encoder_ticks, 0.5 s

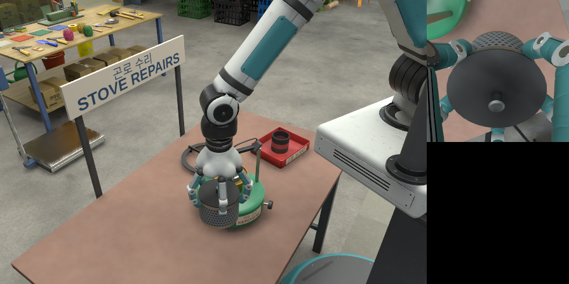R joints -71 28 114 0 37 -48, 218 458 888, 0 0 -100, -48 88 0, 93, tips 0 -56 146, 51 -17 147, 32 43 146, -32 44 147, -53 -18 146. Torso joints 678. Base. Camera -316 791 1476, 71 -42 -56, -52 -85 -2
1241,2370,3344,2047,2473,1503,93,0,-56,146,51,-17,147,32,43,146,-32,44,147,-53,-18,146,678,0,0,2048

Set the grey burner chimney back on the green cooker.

1319,2216,3362,2051,2615,1334,78,0,-41,144,28,-9,141,18,25,142,-18,24,142,-30,-10,142,678,0,0,2048
